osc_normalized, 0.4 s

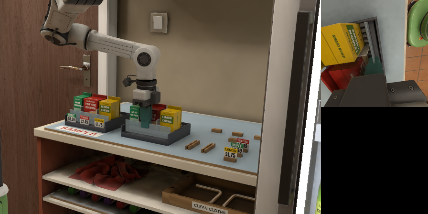R 620 -34 63, 4 0 -100, -100 0 -4, 3. Base. Camera -579 -747 436, 85 47 -22, 49 -87 4

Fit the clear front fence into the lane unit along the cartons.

[-0.006, 0.000, -0.009, 0.000, 0.000, 0.000, 0.62, 0.000, 0.000, 0.000]
